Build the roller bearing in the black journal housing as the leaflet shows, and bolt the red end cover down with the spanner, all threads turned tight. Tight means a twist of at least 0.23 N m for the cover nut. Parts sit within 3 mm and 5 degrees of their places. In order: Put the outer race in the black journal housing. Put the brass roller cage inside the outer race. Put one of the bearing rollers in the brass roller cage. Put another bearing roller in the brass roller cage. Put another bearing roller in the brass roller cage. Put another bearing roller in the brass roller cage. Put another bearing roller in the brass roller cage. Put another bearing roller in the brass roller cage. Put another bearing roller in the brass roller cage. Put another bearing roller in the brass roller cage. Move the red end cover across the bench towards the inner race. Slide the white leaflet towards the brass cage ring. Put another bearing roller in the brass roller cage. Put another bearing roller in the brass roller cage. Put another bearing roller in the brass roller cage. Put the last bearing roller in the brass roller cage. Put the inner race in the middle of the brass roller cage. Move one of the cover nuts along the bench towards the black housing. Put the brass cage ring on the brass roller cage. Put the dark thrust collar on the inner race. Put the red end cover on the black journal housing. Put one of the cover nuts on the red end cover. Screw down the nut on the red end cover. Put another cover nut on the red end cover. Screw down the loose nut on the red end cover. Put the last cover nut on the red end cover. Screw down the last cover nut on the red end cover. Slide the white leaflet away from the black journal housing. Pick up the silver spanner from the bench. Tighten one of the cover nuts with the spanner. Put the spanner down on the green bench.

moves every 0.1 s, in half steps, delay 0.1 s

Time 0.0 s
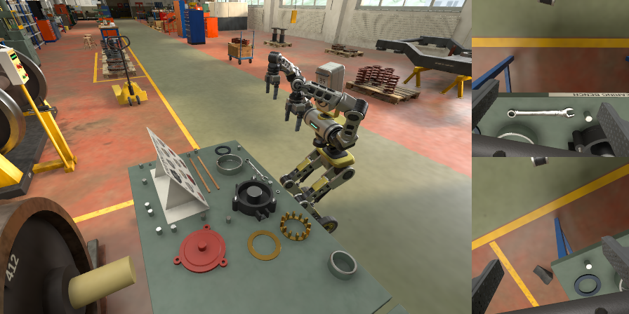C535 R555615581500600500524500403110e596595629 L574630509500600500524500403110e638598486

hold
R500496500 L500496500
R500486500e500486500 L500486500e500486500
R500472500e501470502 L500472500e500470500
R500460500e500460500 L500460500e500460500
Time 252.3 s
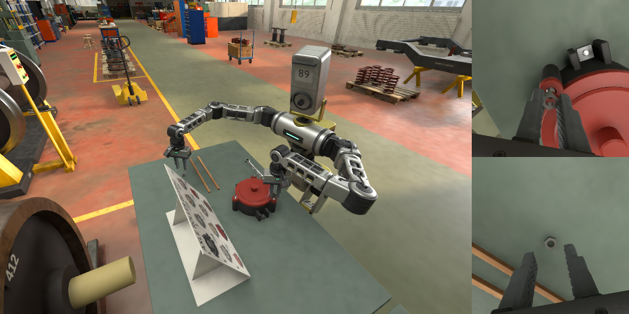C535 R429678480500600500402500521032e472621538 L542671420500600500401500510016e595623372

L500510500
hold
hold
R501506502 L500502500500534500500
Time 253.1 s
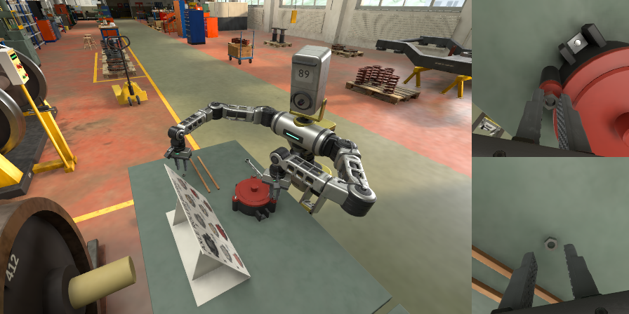C535 R429683481500600500402500521032e472623539 L542672420500600500421500561016e595624372

R501546502 L500502500500620500500
R500534500 L500502500500618500500
R500518500 L500502500500618500500
R500508500 L500502500500618500500e500502500
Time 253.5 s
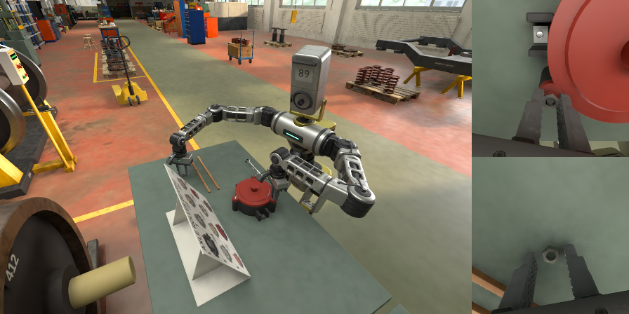C535 R429691482501600500402501521032e472626539 L542672420500600500498500600016e595626372

R500502500500500500481 L500502500499618498500
L500502500499618498500
L498502501500620500500
L501502502500620500500
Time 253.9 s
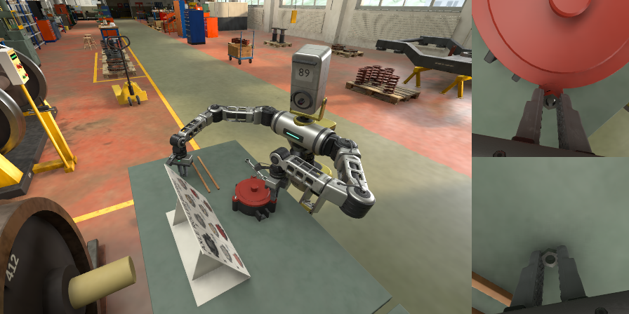C535 R429692482500600500402500521017e472626539 L542672420500600499577500563016e595627372

L501502502500618500500
L501500502499618498500
L501500502499618498500e497498499
R500492500 L501500502499618498500
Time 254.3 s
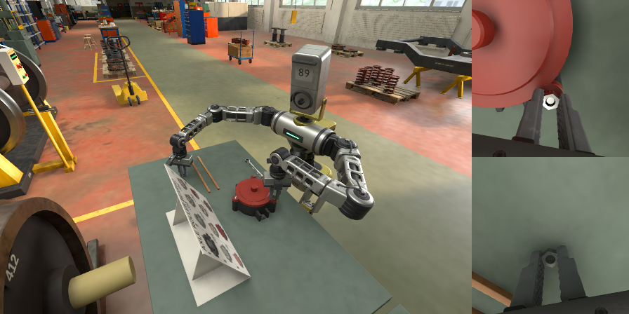C535 R429692482500600500402501521017e472626539 L542672420500600499598500479016e594627372

R500478500 L501500502501618497500
R500448500 L501500502501618497500
R500420500e505460504 L501500502499618498500
R502402499500498500500 L501500502500618500500e500502500
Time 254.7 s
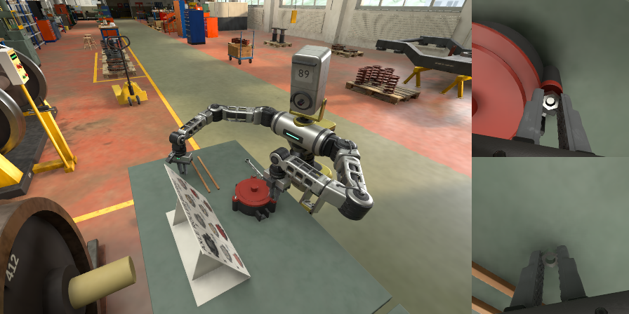C535 R429684482500600499402500521017e472621540 L542672420500600499544500410016e594629372

R508400494502490499500 L501500502499616498500
R522424482502474499500 L503500501499602498500
R538456469500456500500 L503500501500572500500
R551480460500440500500 L502500499500498500500
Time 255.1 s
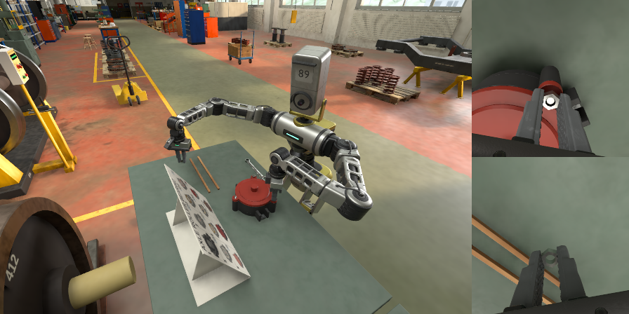C535 R433665479500600500400500506017e473614539 L542672420499600499466499406016e594630372

R561492453500428500500 L502500499502424499510
R564498449500424500500 L502500499500388500500e500492500
R564500449499424498500 L500500500500380500500
R566500448499424498500 L498498501500380500500
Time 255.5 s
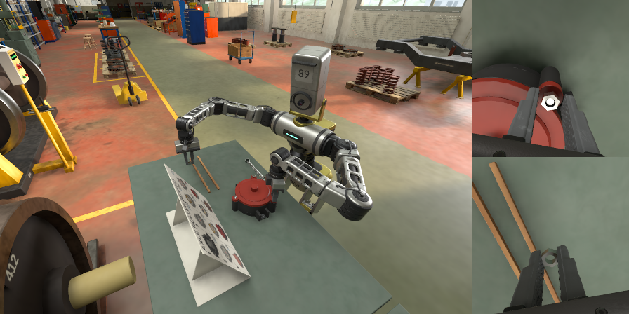C535 R446664468500600500411500453017e473613535 L542672420500600499521499402026e594629372

R566500448500422500500 L500500500500382500500
R566498448500422500500 L502500499500382500500
R564500449499424498500 L500500500501382502500e504490498
R564500449499424498500 L500500500501382502500
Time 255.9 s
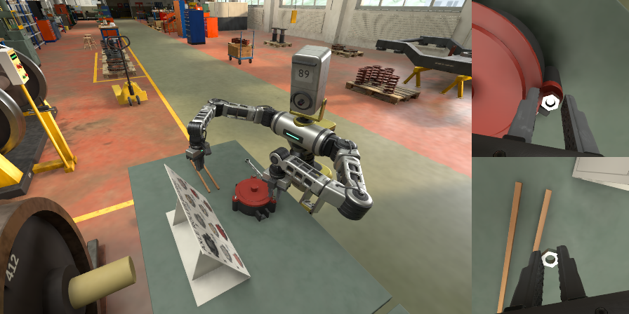C535 R461663457500600500453500412017e473613527 L542672420500600499590499456026e594628372

R564498449500424500500 L500500500500382500500
R564498449500424500500 L500500500500382500500
R564500449499424498500 L500500500501382502500
R565500451499424498500e512492449 L500500500501382502500
